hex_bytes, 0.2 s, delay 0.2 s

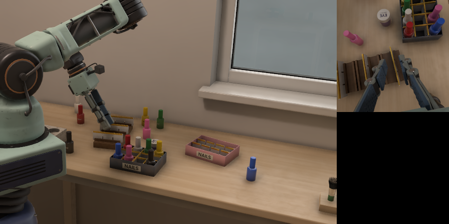R -184 542 1382, 49 87 -8, -16 0 -99, 30. Camera 637, 2 34 94, 100 -4 0

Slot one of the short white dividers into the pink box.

7C27FE86C800800800C85
